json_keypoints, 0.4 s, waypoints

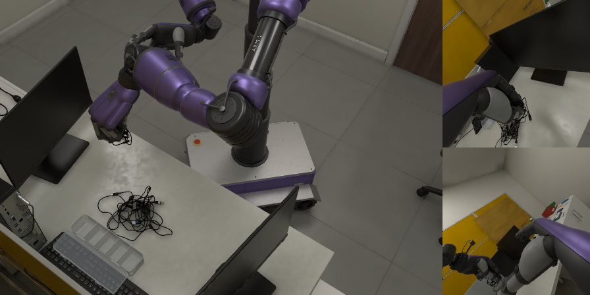R 455 61 1073, 42 91 0, 90 -41 16, 168, tips 26 -19 216, 41 182 219, 11 184 219, -17 71 115, -37 68 105. L 624 379 995, -9 -2 -100, -92 -37 9, 0, tips 28 -74 217, 42 -94 220, 11 -92 219, -18 -75 98, -39 -73 89. Camera 471 1529 2286, -12 -62 -78, -98 17 2
{"right": {"points": [405.3, -47.9, 1072.1, 371.1, 99.9, 1057.3, 539.6, 22.3, 1087.8], "thumb": [26.2, -19.2, 216.0], "index": [41.2, 181.7, 218.7], "middle": [11.0, 183.5, 219.0], "ring": [-17.3, 70.5, 115.3], "little": [-37.1, 68.4, 104.5]}, "left": {"points": [635.6, 381.0, 1114.6, 615.1, 375.4, 996.1, 633.5, 382.9, 994.2], "thumb": [28.1, -74.4, 216.6], "index": [41.9, -94.1, 219.6], "middle": [11.1, -91.9, 218.8], "ring": [-17.7, -75.4, 97.7], "little": [-39.1, -73.2, 88.8]}}

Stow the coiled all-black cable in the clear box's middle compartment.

{"right": {"points": [404.9, -47.8, 1072.4, 370.8, 100.1, 1057.4, 539.3, 22.4, 1088.0], "thumb": [26.2, -19.3, 216.3], "index": [41.2, 182.4, 218.4], "middle": [11.0, 183.3, 218.8], "ring": [-17.7, 69.8, 115.3], "little": [-37.3, 68.5, 104.0]}, "left": {"points": [631.1, 387.0, 1109.8, 618.2, 386.8, 990.0, 638.2, 388.7, 989.6], "thumb": [29.4, -96.7, 207.8], "index": [38.5, -81.2, 215.0], "middle": [10.1, -80.3, 212.8], "ring": [-18.0, -75.7, 97.6], "little": [-38.5, -72.9, 89.0]}}
